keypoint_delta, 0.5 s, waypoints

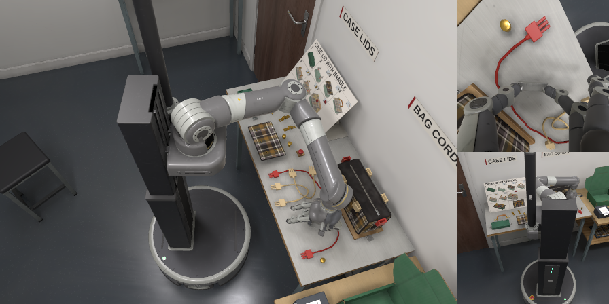R 347 1283 490, 0 100 0, -93 0 38, 47, tips 0 -37 176, 30 109 169, 0 33 178, -30 109 169. Base. Camera 2164, -1 84 54, 100 1 0

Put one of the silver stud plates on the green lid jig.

R461490607488500540512500461t500504499i500500500m500495498r500500500 B500500500
